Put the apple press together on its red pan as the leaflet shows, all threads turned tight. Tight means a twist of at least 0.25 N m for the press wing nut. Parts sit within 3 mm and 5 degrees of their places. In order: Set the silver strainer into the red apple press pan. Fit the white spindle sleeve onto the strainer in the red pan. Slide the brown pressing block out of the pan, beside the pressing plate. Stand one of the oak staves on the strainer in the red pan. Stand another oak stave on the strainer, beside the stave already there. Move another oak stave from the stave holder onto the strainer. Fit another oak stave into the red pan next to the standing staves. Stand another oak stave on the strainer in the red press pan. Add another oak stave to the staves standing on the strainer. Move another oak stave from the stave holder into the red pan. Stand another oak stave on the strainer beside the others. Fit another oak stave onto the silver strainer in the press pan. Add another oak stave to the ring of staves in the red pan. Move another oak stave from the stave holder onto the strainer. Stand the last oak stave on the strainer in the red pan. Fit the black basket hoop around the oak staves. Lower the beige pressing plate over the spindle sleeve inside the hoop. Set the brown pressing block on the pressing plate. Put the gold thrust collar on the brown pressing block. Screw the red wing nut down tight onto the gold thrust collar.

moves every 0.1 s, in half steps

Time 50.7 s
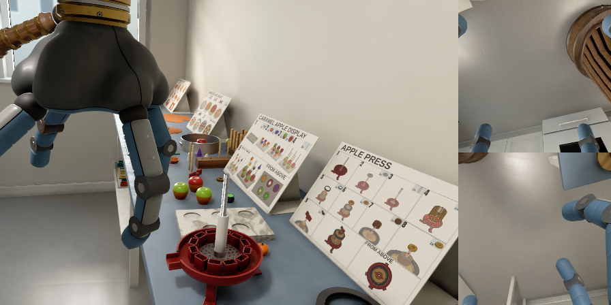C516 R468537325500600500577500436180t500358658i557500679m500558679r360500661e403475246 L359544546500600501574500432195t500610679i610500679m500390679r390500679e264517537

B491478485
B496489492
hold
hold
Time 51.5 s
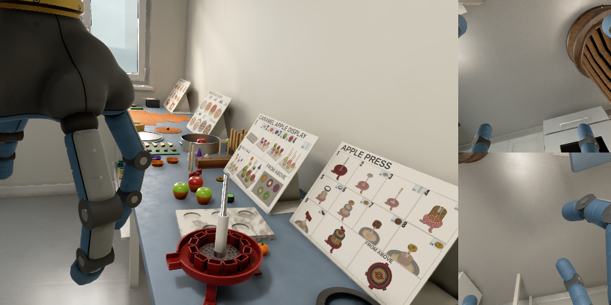C516 R464536316500600500575500434180t500358658i557500679m500558679r360500661e396475237 L362544540500600500572500430195t500610679i610500679m500390679r390500679e267517532

hold
hold
hold
hold
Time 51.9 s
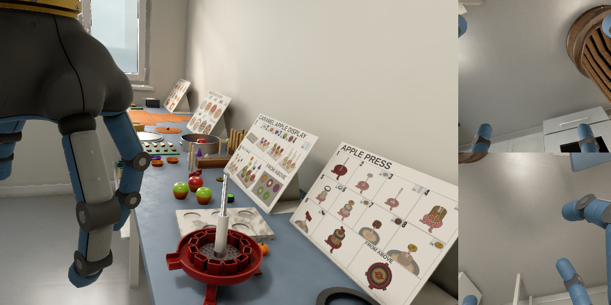C516 R464537315500600500575500434180t500358658i557500679m500558679r360500661e396475237 L362544539500600500572500430195t500610679i610500679m500390679r390500679e267517532

R500502512498494504500
R502506527494484506500
R506512545493476509500
R508516560491470512500
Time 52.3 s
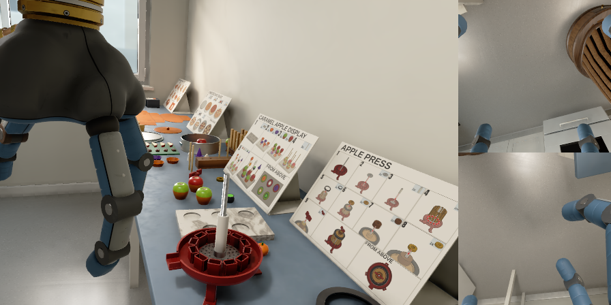C516 R465538319497600497580501440180t500358658i557500679m500558679r360500661e403474242 L361544539500600500572500430195t500610679i610500679m500390679r390500679e267517532

R508518565489468513500e574494570
R508518565488468512500e568482571
R507516563488468512500e566462577
R507516563489468513500e562462582
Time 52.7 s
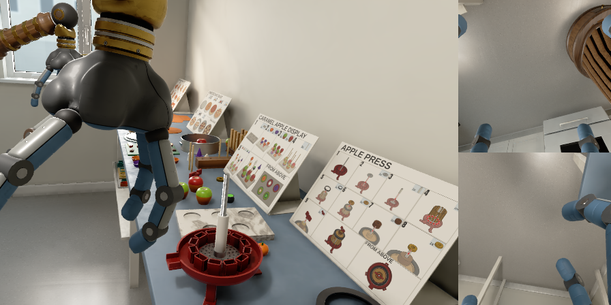C516 R467543335487598485593507464180t500358658i557500679m500558679r360500661e418470258 L362544539500600500572500430195t500610679i610500679m500390679r390500679e266517532

R507514563490468511500e558482582
R507520563488468512500e554484587
R507516563488468512500e552462599
R507518563487468510500e545484596
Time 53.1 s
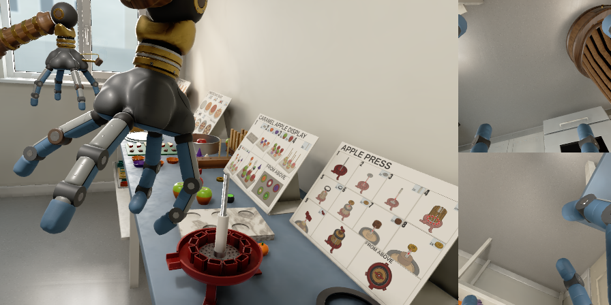C516 R469547349483595473598514488180t500358658i557500679m500558679r360500661e431464278 L362544539500600500572500430195t500610679i610500679m500390679r390500679e266517531

R507516563489468509500e540494595
R506516561487466510500e536480604
R506516561486466508500e532484609
R505518564486468508500e526498608
